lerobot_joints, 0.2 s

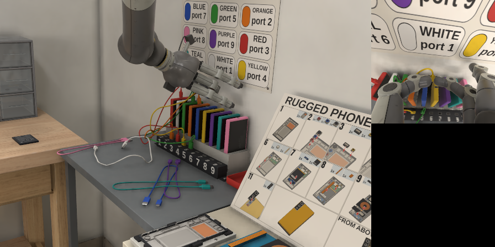R joints 55 70 54 106 40 -61 38, 786 -201 217, 80 -33 -50, -34 -94 8, 4, tips 0 -15 159, 30 93 177, 0 12 161, -30 93 177. Torso joints 918. Base. Camera -263 -810 473, 80 53 -29, 56 -83 4
{"j1.pos": 54.7, "j2.pos": 70.1, "j3.pos": 54.3, "j4.pos": 106.2, "j5.pos": 40.1, "j6.pos": -60.5, "j7.pos": 38.4, "grip.pos": 3, "thumb_x.pos": 0.0, "thumb_y.pos": -15.5, "thumb_z.pos": 158.8, "index_x.pos": 30.3, "index_y.pos": 93.0, "index_z.pos": 176.6, "middle_x.pos": 0.0, "middle_y.pos": 11.8, "middle_z.pos": 160.6, "ring_x.pos": -30.3, "ring_y.pos": 93.0, "ring_z.pos": 176.8, "t1.pos": 918.3, "forward.pos": 0.0, "left.pos": 0.0, "turn_left.pos": 0.0}

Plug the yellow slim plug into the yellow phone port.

{"j1.pos": 54.7, "j2.pos": 70.1, "j3.pos": 54.4, "j4.pos": 106.2, "j5.pos": 40.1, "j6.pos": -60.5, "j7.pos": 38.3, "grip.pos": 0, "thumb_x.pos": 0.0, "thumb_y.pos": -6.5, "thumb_z.pos": 153.8, "index_x.pos": 30.3, "index_y.pos": 93.2, "index_z.pos": 176.5, "middle_x.pos": 0.0, "middle_y.pos": -1.2, "middle_z.pos": 153.5, "ring_x.pos": -30.3, "ring_y.pos": 92.6, "ring_z.pos": 176.8, "t1.pos": 918.4, "forward.pos": 0.0, "left.pos": 0.0, "turn_left.pos": 0.0}
